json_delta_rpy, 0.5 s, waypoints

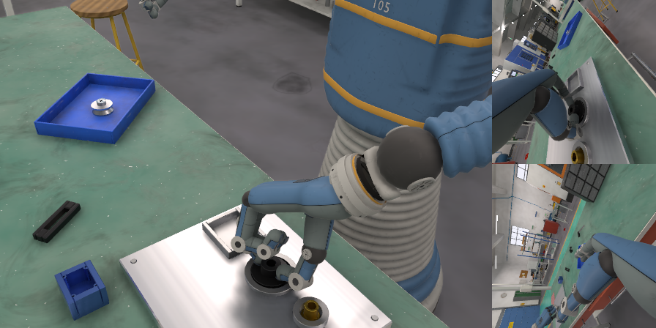R 487 -446 257, 36 93 4, 85 -31 -43, 154, tips 26 -17 196, 37 167 198, 7 168 200, -22 168 194. L 747 366 15, 39 7 -92, -28 96 -5, 11, tips 30 -48 175, 32 -101 177, 11 -69 115, -19 -64 102. Camera 1078 784 628, -45 -67 -59, -83 56 1

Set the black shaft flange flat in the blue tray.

{"right": {"position": {"x": 0.3, "y": 0.7, "z": 0.1}, "rotation": {"roll": 0.0, "pitch": -0.1, "yaw": 0.0}, "thumb": {"thumb_x": 0.0, "thumb_y": 0.1, "thumb_z": 0.0}}, "left": {"position": {"x": -1.1, "y": 1.5, "z": 20.2}, "rotation": {"roll": 0.1, "pitch": 0.1, "yaw": -0.1}, "grip": 0.00, "thumb": {"thumb_x": 0.8, "thumb_y": -10.4, "thumb_z": -2.6}, "index": {"index_x": 1.2, "index_y": 12.2, "index_z": -3.8}, "middle": {"middle_x": 0.0, "middle_y": -0.2, "middle_z": -9.8}, "ring": {"ring_x": 0.0, "ring_y": -1.4, "ring_z": -8.8}}}
